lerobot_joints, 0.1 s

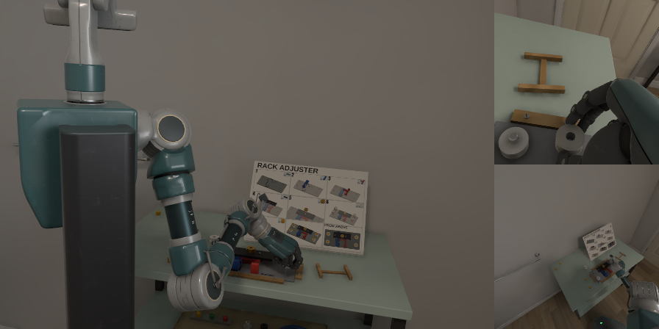R joints -25 3 54 120 -20 -88 100, 113 -572 906, 21 -36 -91, -79 -61 5, 28, tips 17 23 124, 24 67 125, 7 66 125, -10 42 59, -21 40 54. Torso joints 814. Base. Camera -828 109 1478, 85 -47 -23, -47 -88 7
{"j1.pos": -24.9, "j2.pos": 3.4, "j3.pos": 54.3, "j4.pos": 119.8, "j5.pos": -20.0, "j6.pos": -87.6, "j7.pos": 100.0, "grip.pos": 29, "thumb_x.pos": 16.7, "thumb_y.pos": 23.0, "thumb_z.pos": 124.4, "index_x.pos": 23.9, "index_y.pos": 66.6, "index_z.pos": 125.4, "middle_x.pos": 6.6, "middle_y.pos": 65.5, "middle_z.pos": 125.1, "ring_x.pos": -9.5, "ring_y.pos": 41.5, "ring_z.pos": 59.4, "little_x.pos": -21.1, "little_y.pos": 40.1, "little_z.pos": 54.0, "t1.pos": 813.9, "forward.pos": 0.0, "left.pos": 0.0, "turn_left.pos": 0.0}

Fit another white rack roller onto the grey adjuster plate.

{"j1.pos": -24.8, "j2.pos": 3.1, "j3.pos": 54.0, "j4.pos": 119.3, "j5.pos": -20.2, "j6.pos": -87.2, "j7.pos": 100.3, "grip.pos": 14, "thumb_x.pos": 15.0, "thumb_y.pos": 29.9, "thumb_z.pos": 123.4, "index_x.pos": 23.1, "index_y.pos": 62.2, "index_z.pos": 124.4, "middle_x.pos": 6.4, "middle_y.pos": 62.6, "middle_z.pos": 124.2, "ring_x.pos": -9.7, "ring_y.pos": 41.5, "ring_z.pos": 59.6, "little_x.pos": -20.7, "little_y.pos": 40.1, "little_z.pos": 53.9, "t1.pos": 813.8, "forward.pos": 0.0, "left.pos": 0.1, "turn_left.pos": 0.0}
